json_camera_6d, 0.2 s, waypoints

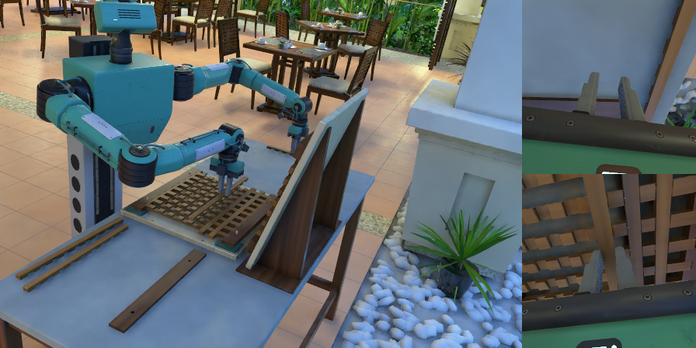R -128 59 1673, -13 90 42, 89 29 -34, 17. L 152 -108 2142, -13 90 42, 50 -31 81, 26. Base. Camera 863, 13 -90 -43
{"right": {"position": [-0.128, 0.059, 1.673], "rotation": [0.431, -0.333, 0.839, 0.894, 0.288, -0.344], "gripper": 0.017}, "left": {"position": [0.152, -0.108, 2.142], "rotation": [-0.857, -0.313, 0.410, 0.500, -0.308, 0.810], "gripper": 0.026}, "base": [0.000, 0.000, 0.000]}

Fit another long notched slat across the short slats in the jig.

{"right": {"position": [-0.128, 0.060, 1.672], "rotation": [0.431, -0.332, 0.839, 0.893, 0.288, -0.344], "gripper": 0.009}, "left": {"position": [0.161, -0.106, 2.166], "rotation": [-0.885, -0.297, 0.358, 0.448, -0.333, 0.830], "gripper": 0.026}, "base": [0.000, 0.000, 0.000]}
